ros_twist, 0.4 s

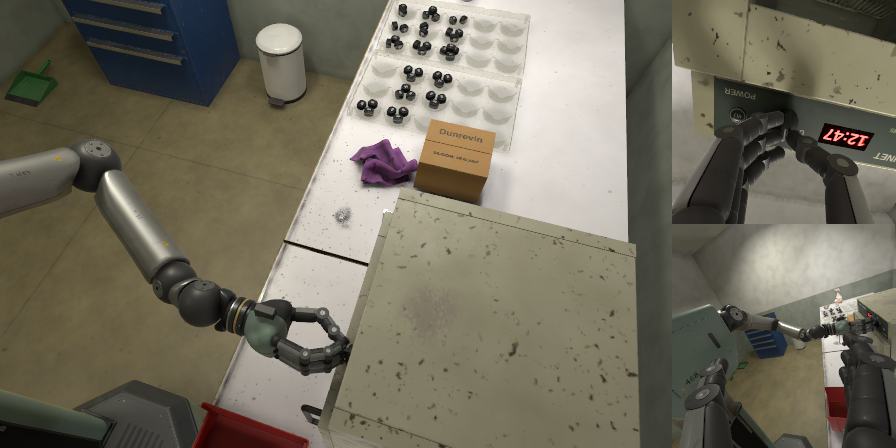R 451 -105 603, -29 95 -7, 93 26 -27, 126, tips 0 -75 145, 23 74 147, 0 74 147, -23 74 147. L 674 355 396, 100 0 -1, 0 99 -14, 4, tips 0 12 144, 23 -9 146, 0 -10 146, -23 -5 145. Camera 745 178 1084, -18 49 -86, 95 31 -2

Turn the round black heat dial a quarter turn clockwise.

right_twist: {linear: {x: 0.000, y: 0.000, z: 0.000}, angular: {x: 0.00, y: 0.00, z: 0.00}}
right_gripper: {position: 0.126}
right_thumb: {thumb_x: 0.000, thumb_y: 0.000, thumb_z: 0.000}
right_index: {index_x: 0.000, index_y: 0.000, index_z: 0.000}
right_middle: {middle_x: 0.000, middle_y: 0.000, middle_z: 0.000}
right_ring: {ring_x: 0.000, ring_y: 0.000, ring_z: 0.000}
left_twist: {linear: {x: 0.000, y: -0.008, z: -0.001}, angular: {x: 0.72, y: 0.00, z: -0.01}}
left_gripper: {position: 0.000}
left_thumb: {thumb_x: 0.000, thumb_y: -0.002, thumb_z: 0.001}
left_index: {index_x: 0.000, index_y: 0.000, index_z: 0.000}
left_middle: {middle_x: 0.000, middle_y: 0.004, middle_z: -0.003}
left_ring: {ring_x: 0.000, ring_y: 0.003, ring_z: -0.001}
